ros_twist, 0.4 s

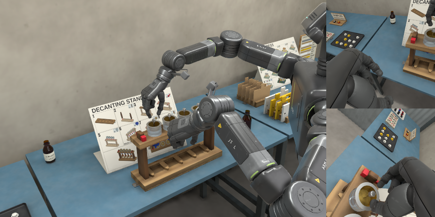R 593 -13 304, 3 1 -100, 70 71 3, 13, tips 15 27 124, 15 67 126, 6 43 71, -10 40 65, -21 39 59. L 440 234 347, 0 -42 -91, -100 0 0, 26, tips 15 -18 124, 15 -75 126, 6 -43 74, -10 -41 66, -22 -39 59. Base. Camera 304 1101 910, 20 -87 -45, -98 -20 -4

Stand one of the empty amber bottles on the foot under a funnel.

right_twist: {linear: {x: -0.070, y: -0.093, z: 0.041}, angular: {x: 0.00, y: 0.00, z: 0.00}}
right_gripper: {position: 0.013}
right_thumb: {thumb_x: 0.000, thumb_y: 0.000, thumb_z: 0.000}
right_index: {index_x: 0.000, index_y: 0.000, index_z: 0.000}
right_middle: {middle_x: 0.000, middle_y: 0.000, middle_z: 0.004}
right_ring: {ring_x: 0.000, ring_y: 0.000, ring_z: 0.000}
right_little: {little_x: 0.000, little_y: 0.000, little_z: 0.000}
left_twist: {linear: {x: 0.000, y: -0.001, z: 0.000}, angular: {x: 0.00, y: 0.00, z: 0.00}}
left_gripper: {position: 0.026}
left_thumb: {thumb_x: 0.000, thumb_y: 0.000, thumb_z: 0.000}
left_index: {index_x: 0.000, index_y: 0.000, index_z: 0.000}
left_middle: {middle_x: 0.000, middle_y: 0.000, middle_z: 0.000}
left_ring: {ring_x: 0.000, ring_y: 0.000, ring_z: 0.000}
left_little: {little_x: 0.000, little_y: 0.000, little_z: 0.000}
cmd_vel: {linear: {x: 0.000, y: 0.000}, angular: {z: 0.000}}
